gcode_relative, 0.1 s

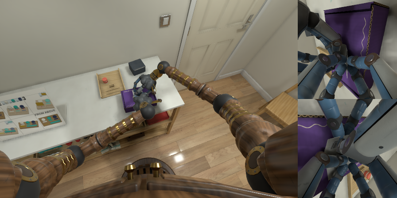R 671 40 95, -12 66 -74, 59 65 48, 9, tips 0 -12 176, 17 0 179, 0 16 179, -13 2 177. L 605 21 99, 71 15 -69, -34 -79 -52, 7, tips 0 12 176, 15 -1 179, 1 -15 178, -12 -1 178. Base. Camera 103 -6 919, 52 -4 -85, -8 -100 0

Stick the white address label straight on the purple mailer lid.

T1 G91 G1 X0.0 Y0.0 Z0.0 A0.0 B0.0 C0.0 S21.5
T1 M100 (ring) -1.0 -0.3 0.5
T2 G91 G1 X0.0 Y0.0 Z0.0 A0.0 B0.0 C0.0 S14.3
T2 M100 (thumb) 0.0 0.9 -0.3
